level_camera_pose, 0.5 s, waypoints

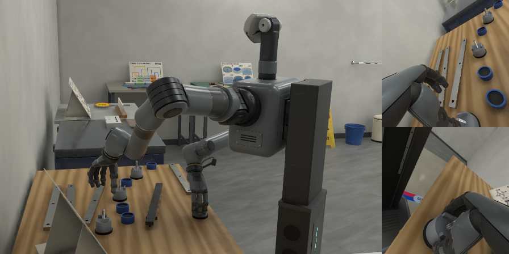R 55 674 1574, 0 100 0, 16 0 -99, 48, tips 17 14 124, 26 79 125, 6 78 125, -15 72 121. L -284 547 1446, 0 100 0, 66 0 -75, 68, tips 17 -4 124, 27 -89 125, 6 -89 125, -16 -89 121. Base. Camera 712, 1 22 98, 100 -3 0
R514669643500600500516500401048t500500500i500500500m500500500r500500500 L429637611500600500566500425068t500500500i500500500m500500500r500500500 B500500500

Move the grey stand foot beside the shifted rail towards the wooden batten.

R514669644500600500517500401052t500497500i500503500m500503500r500503500 Lt501501500
